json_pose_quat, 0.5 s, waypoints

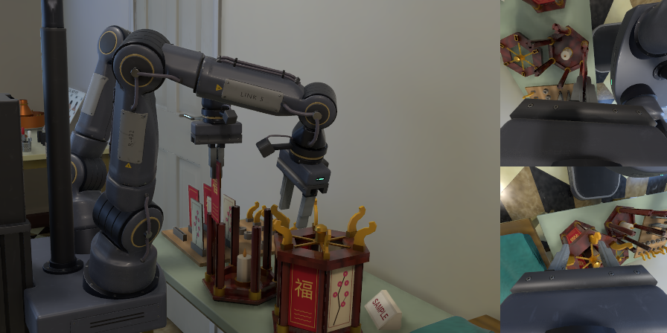R 322 -408 292, 1 29 -96, 1 96 29, 56. L 310 -89 301, 0 -1 -100, -98 19 0, 3. Base. Camera -312 -1381 642, 47 85 -22, 88 -48 2
{"right": {"position": [0.322, -0.408, 0.292], "rotation": [0.003, 0.006, 0.989, 0.149], "gripper": 0.056}, "left": {"position": [0.310, -0.089, 0.301], "rotation": [0.001, 0.638, -0.770, 0.003], "gripper": 0.003}, "base": [0.000, 0.000, 0.000]}

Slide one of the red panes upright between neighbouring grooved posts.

{"left": {"position": [0.311, -0.090, 0.205], "gripper": 0.000}}
